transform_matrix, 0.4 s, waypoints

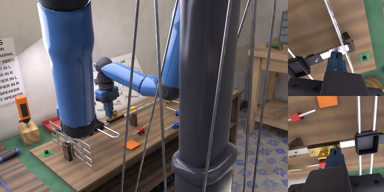R 470 -156 132, 0 0 -100, 0 100 0, 2. L 470 33 123, 1 1 -100, 55 84 1, 2. Base. Camera -421 512 666, 65 -65 -38, -72 -69 -4
right matrix: -1.000 -0.004 0.001 0.470 -0.004 1.000 -0.005 -0.156 -0.001 -0.005 -1.000 0.132; gripper: 0.002
left matrix: -0.838 0.546 0.009 0.470 0.546 0.837 0.008 0.033 -0.003 0.012 -1.000 0.123; gripper: 0.002
base: 0.000 0.000 0.000

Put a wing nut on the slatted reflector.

right matrix: -1.000 -0.005 -0.003 0.470 -0.005 1.000 -0.002 -0.156 0.003 -0.002 -1.000 0.132; gripper: 0.000
left matrix: -0.840 0.542 0.003 0.470 0.542 0.840 0.000 0.033 -0.003 0.001 -1.000 0.123; gripper: 0.017
